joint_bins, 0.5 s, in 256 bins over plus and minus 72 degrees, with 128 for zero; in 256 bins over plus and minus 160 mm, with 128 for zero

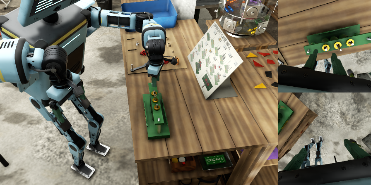R joints 0 136 33 110 132 -81 38, 407 -303 389, 0 0 -100, 0 -100 0, 110. L joints 104 26 -78 85 -97 99 66, 541 126 212, 1 0 -100, 12 -99 0, 40. Torso joints 462. Base. Camera 901 -670 1012, -35 61 -71, 88 47 -4

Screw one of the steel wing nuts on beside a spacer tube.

128 128 128 128 128 128 128 255 119 160 131 160 128 126 164 92 128 128 128 128
